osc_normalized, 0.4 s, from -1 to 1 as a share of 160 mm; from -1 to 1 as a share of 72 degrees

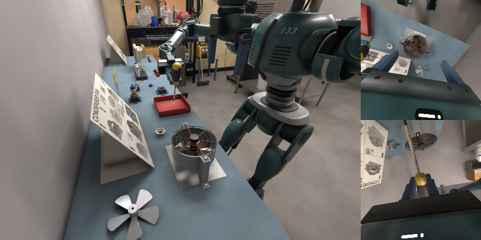R 460 -125 264, 16 92 -35, -99 17 0, 27. L 406 96 379, 0 0 -100, 0 100 0, 110. Base. Camera 716 472 508, -35 -75 -56, -91 42 0

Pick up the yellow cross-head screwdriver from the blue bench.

[0.000, 0.000, 0.000, 0.000, 0.000, 0.000, 0.99, 0.000, 0.000, 0.000, 0.000, 0.000, 0.000, -1.00, 0.090, 0.262, -0.045]
